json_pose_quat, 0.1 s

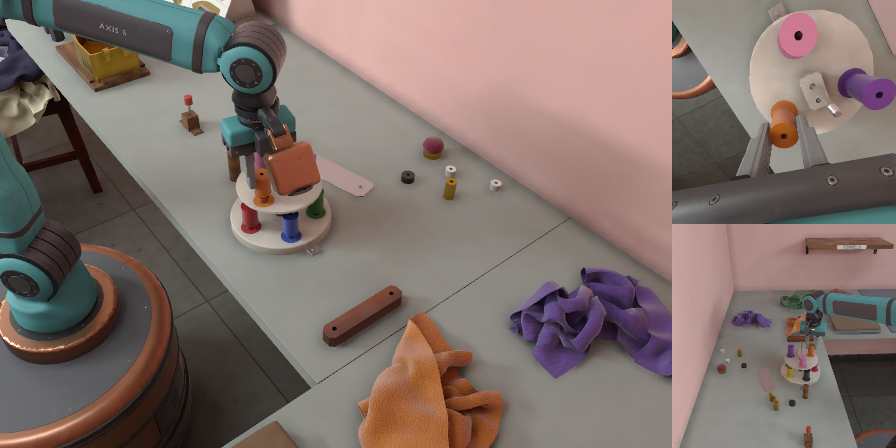R 419 -354 140, 0 0 -100, 99 -17 0, 29. Base. Camera 28 -1089 817, 44 58 -69, 82 -58 3
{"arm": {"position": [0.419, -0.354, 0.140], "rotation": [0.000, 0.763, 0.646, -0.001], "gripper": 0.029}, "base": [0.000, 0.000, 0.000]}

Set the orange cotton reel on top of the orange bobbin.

{"arm": {"position": [0.419, -0.354, 0.134], "gripper": 0.019}}
